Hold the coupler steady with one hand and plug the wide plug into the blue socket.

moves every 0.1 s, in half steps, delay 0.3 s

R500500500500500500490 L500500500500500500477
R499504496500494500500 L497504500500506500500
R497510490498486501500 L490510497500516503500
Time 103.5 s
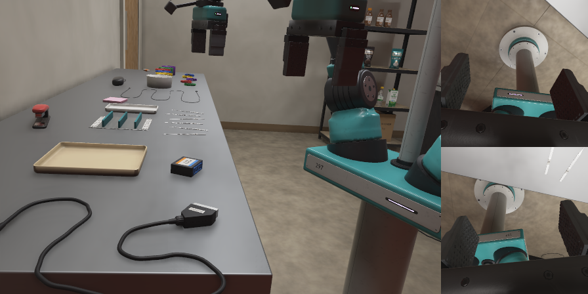C517 R489514489500600500452500588094 L532516381500600500453500588094

R495516484498480501500 L484516495498524504500
R495518479500474503500 L481520494498528504500
R494522475500470503500 L478524494498532504500
R494524475498468501500 L477524492498534507500
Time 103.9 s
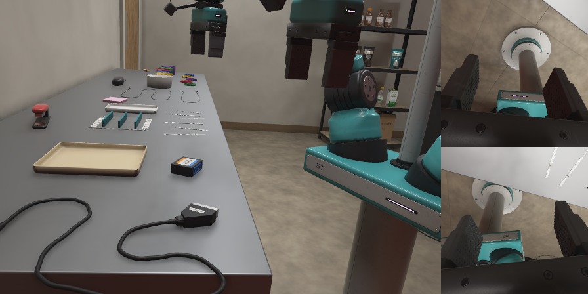C517 R488516487500600499444500583084 L531517380499600499462500593071

R493524473497466502500 L477524492498536507500
R493524473497466502500 L477524492499536506500
R494524472497466502500 L475524493500536507500
R494524472497468502500 L477524492500536507500
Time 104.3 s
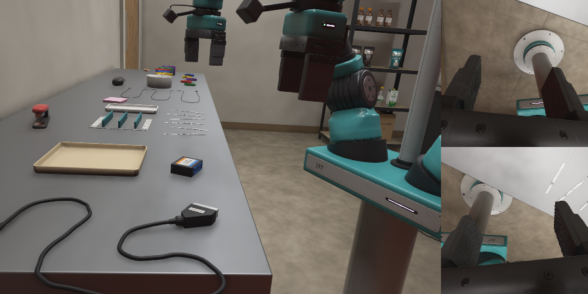C517 R487521481498600498425500567084 L526523379494600499487500599071

R493524473497468502500 L478524494499536506500
R491526472498466501500 L475526493501536504500
R494524472497466500500 L476524495502536506500
R494524472496466501500 L476526495502536506500
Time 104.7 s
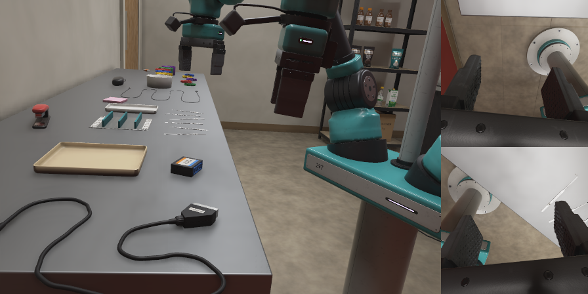C517 R485527475497600495411500546084 L520528378490599501516500599071

R494524475497468502500 L478522494502536506500
R493524473498468501500 L477524492502536506500
R494524472497466500500 L478524494502536506500
R494524472496466501500 L476524495504536505500
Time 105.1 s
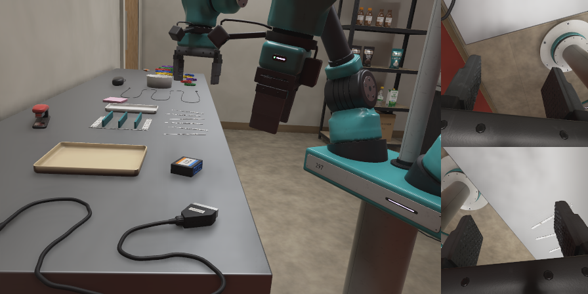C517 R483532469498600493402500521084 L515534377487599506542500591071

R494524475496468501500 L476524495504536505500
R494524475497468500500 L478524494504534505500
R495524474497466500500 L478524494504534505500
R494524472497466500500 L478526494505536504500
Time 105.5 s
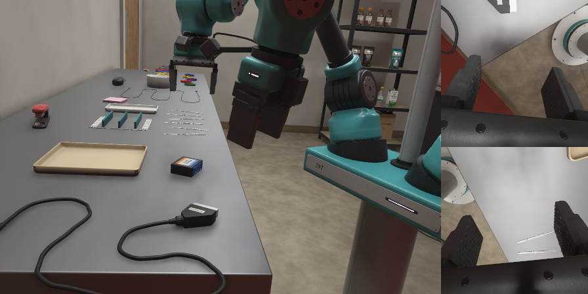C517 R482538463501599490400500493084 L509540375486598513568500573071

R493524473497468500500 L479524495505536504500
R494526472496466498500 L479524495505536504500
R495524474496466498500 L479524495505536504500
R494524475497468500500 L478526494505536504500
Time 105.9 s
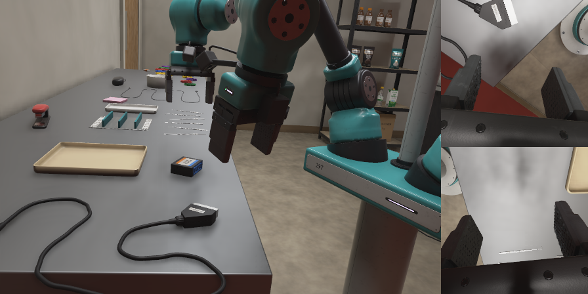C517 R481543457504599489404500470084 L505545374487597520583500555071

R494524475497468500500 L478524494505536504500
R495524474496466498500 L478524494506536501500
R495524474498466497500 L479524495506536501500
R494526472498466497500 L479526495506536501500
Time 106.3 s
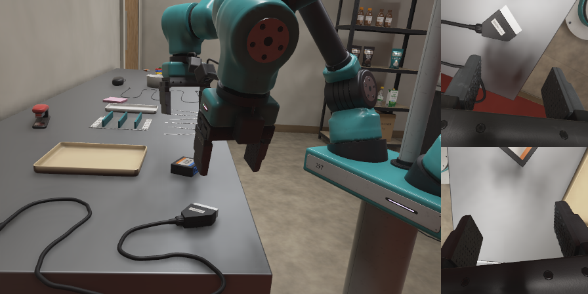C517 R479548451508599488415500447084 L500550373491596527595500530071

R495524474499466498500 L481526494506536501500
R494524475497468500500 L481524494506536501500
R494524475498468497500 L480524493506536501500
R494524475498466497500 L480524493507536500500
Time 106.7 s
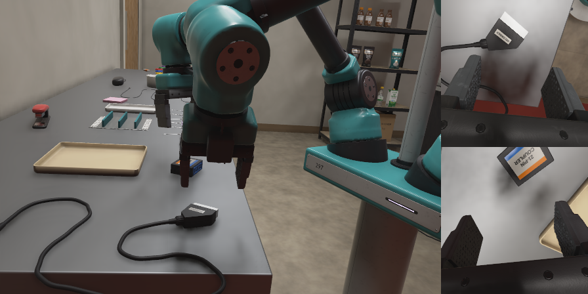C517 R478554445513599489434500425084 L495556372500594533600500499071

R495522476499468498500 L481524494506534498500
R496520478499474498500 L482522496504530499500
R497518482499478498500 L486518498504526499500
R496512488499482498500 L490514497502520499500
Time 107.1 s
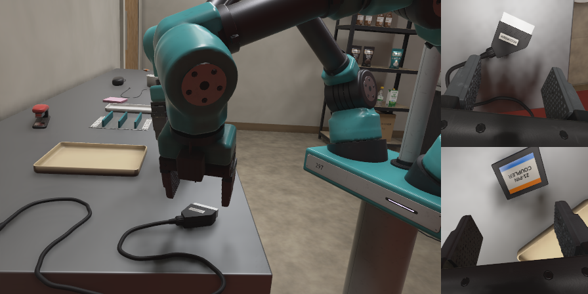C517 R477559440517598491454500411084 L491561371510593536596500473071

R498510491499488498500 L493510498502512499500
hold
R500500500
hold
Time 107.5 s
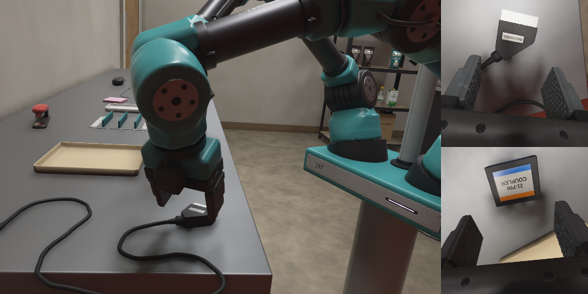C517 R476562437520598493465500406084 L489563370515592536592500461071

hold
R503504498499500496500 L503502508503500498500
R511510494497500490500 L507504520509500496500
R517516493494500485500 L510508530515500494500
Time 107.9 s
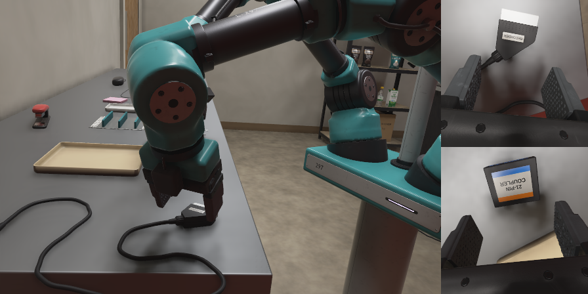C517 R476562437520598492465500406084 L489564370515592536592500461071

R519518489493498483500 L512510536518500494500
R517526490495498484500 L509520533516500495500
R515532494496498488500 L508526524512500496500
R511534494497500492500 L506530515508500497500
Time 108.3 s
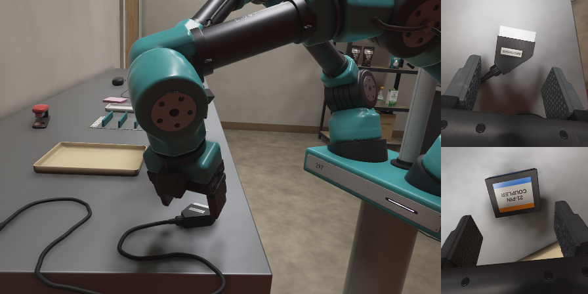C517 R480565435531594489466500406084 L492566377519586546592500461071

R506524498 L503524508
R503516500 L502518503
hold
R500502500
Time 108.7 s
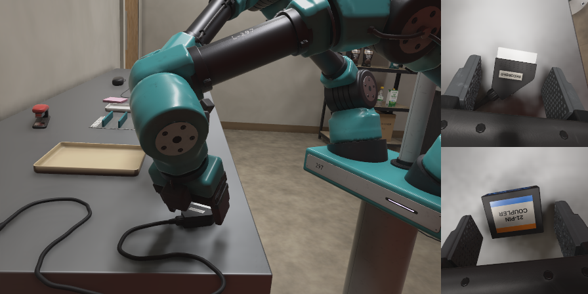C517 R482571434535593487466500406084 L493571380521584550592500461071

R500500500500500500460 L500500500500500500460
R500500500500500500460 L500500500500500500460
R500500500500500500460 L500500500500500500460
R500500500500500500460 L500500500500500500460
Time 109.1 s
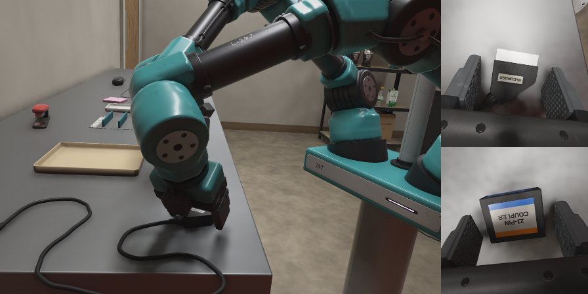C517 R482572434535593487466500406078 L493572380521584550592500461060

R500500500500500500460 L500500500500500500460
R500500500500500500490 L500500500500500500490
R500500500500500500490 L500500500500500500490
R500500500500500500490 L500500500499500498490
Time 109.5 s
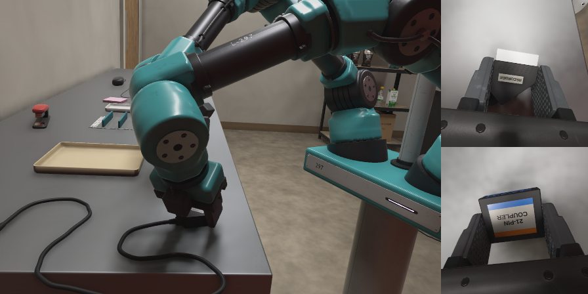C517 R482572434535593487466500406060 L493572380521584550592500461045

hold
L500500500500500500500
hold
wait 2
R500498500500510500500 L500478503500498500500
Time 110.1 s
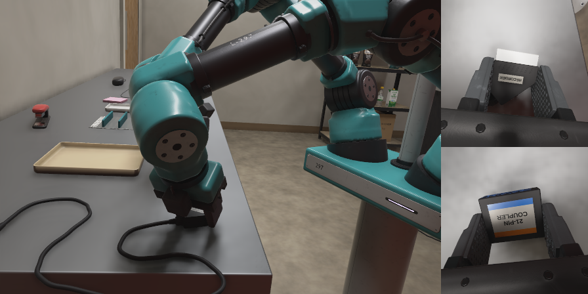C517 R482572434535593487466500406059 L493572380521584550592500461045

R500498500500520500500 L500458510500492500500
R501498502500522500500 L502466523500482500500
R501500502500522500500 L505484534500472500500
R500500500500522500500 L507496540500466500500
R500502500500518500500 L505498541500464500500
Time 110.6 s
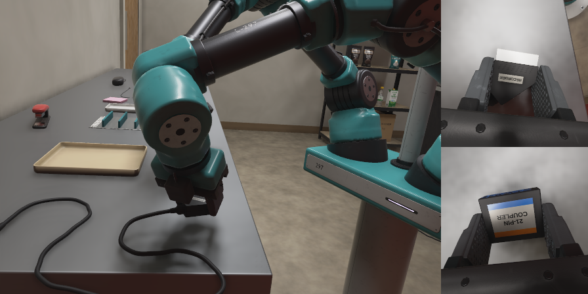C517 R482572434534593483455500411059 L493566382518584551595500467045

R500502500500510500500 L506498542500462500500
L506498542501462502500
L506500542501462502500
R500500500 L505500541500464500500
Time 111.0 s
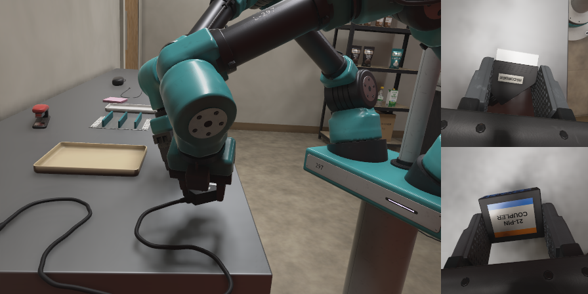C517 R482572434531593479444500417059 L495566391504584554600500494045

L505498541500464500500
L507498540500464500500
L507500540500464500500
L505500541500464500500
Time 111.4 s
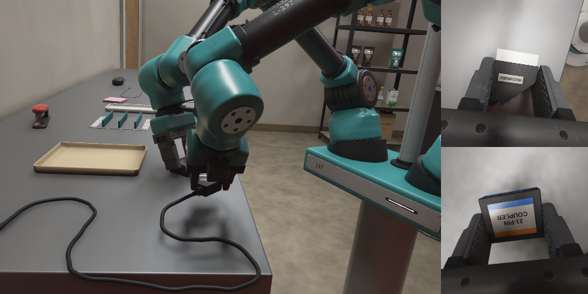C517 R482572434531593479444500417059 L496566401488584553597500522045

L507500540500464500500
L507498540500464500500
L507500540500464500500
L507500540500464500500
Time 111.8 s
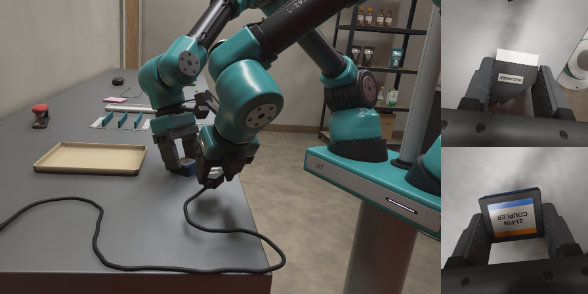C517 R482572434531593479444500417059 L498566410474584548587500548045

L509500538500462500500
L506500538500464500500
L500508540500468500500
L492516536500476500500
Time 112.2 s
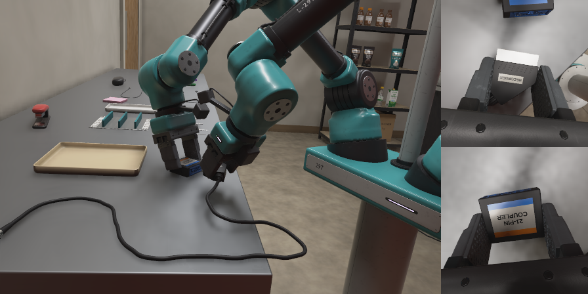C517 R482572434531593479444500417059 L500566419460584537568500573045

L485524526500486500500
L481528519
L486518511
hold
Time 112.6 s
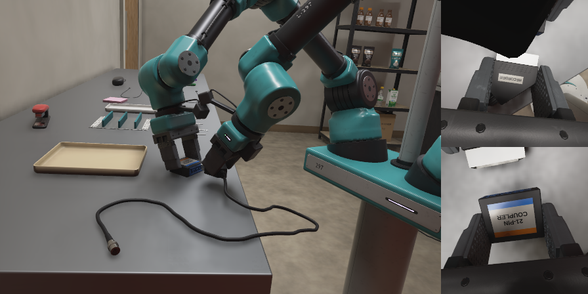C517 R482572434531593479444500417059 L498570426455584530556500583045

hold
hold
hold
hold
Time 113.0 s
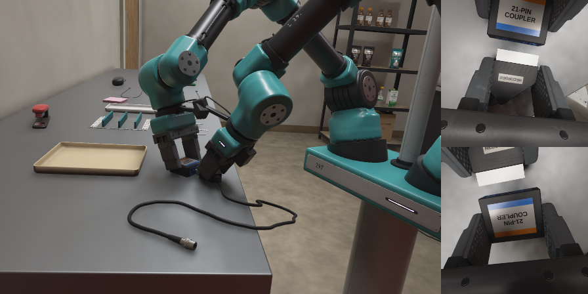C517 R482572434531593479444500417059 L496571427455584530556500583045

hold
hold
hold
hold
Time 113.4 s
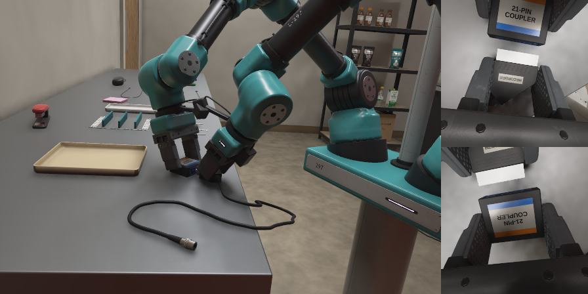C517 R482572434531593479444500417059 L496571427455584530556500583045

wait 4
L494502502
L489502506
L488502507
L489500506
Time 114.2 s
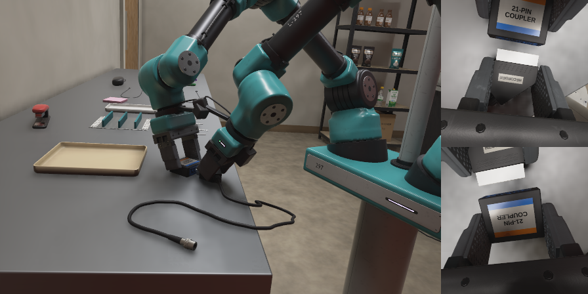C517 R482572434531593479444500417059 L496571427455584530556500583045

L494500505
R502500499 L495500504
hold
L498500501
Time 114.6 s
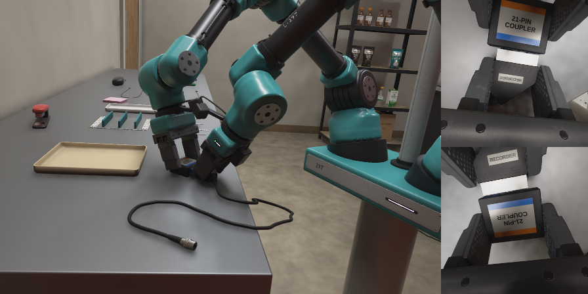C517 R482572434531593479444500417059 L494572428455584530556500583045

L498500501
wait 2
R506502498499500498500 L495502504501500502500
R508502497 L492504506
R509502496 L488504507501500502500
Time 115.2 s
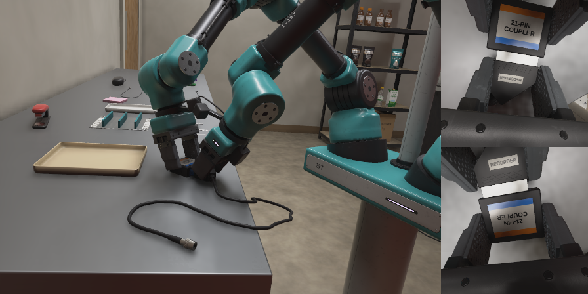C517 R482572434531593479444500417059 L494572429455584530556500583045

R512504493498500497500 L484506509
R512504493 L483506510501500504500
R514504492 L480508513
R516504491 L480508513
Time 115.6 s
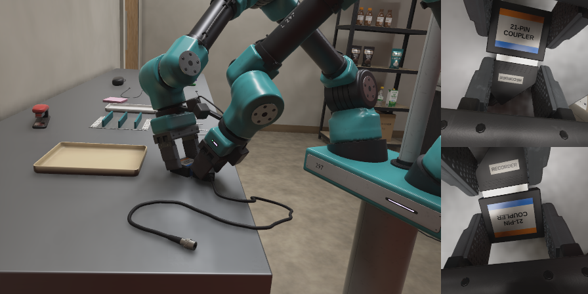C517 R482572434531593479444500417059 L493572429455584531556500583045

R516504491498500494500 L481508511
hold
L483508510501500502500
R512504493498500497500 L486506508
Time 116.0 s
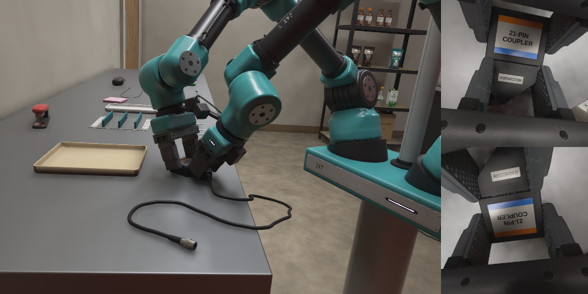C517 R482572434531593479444500417059 L492572430454583531556500583045

R508502497 L492502506501500502500
R504502499499500498500 L497502502500498500500
R498500501500500500500 L500500500499498498500
hold
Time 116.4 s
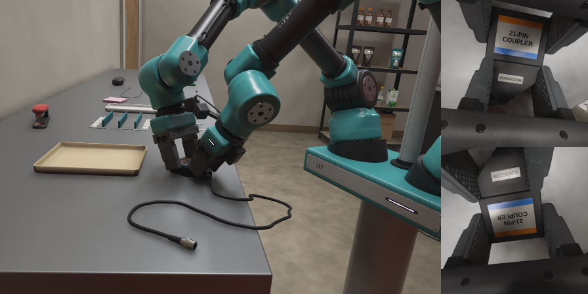C517 R482572434531593479444500417059 L491572430455584531557500582045

hold
R498500501 L502500499
hold
hold
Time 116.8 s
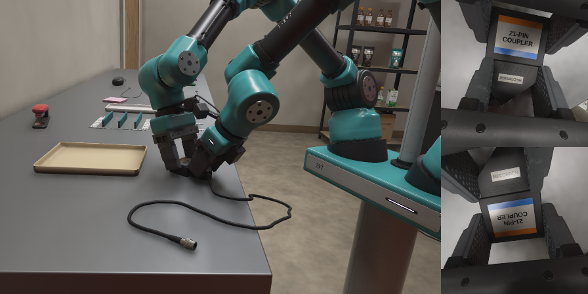C517 R482572434531593479444500417059 L491572430455584530556500583045

hold
hold
hold
hold
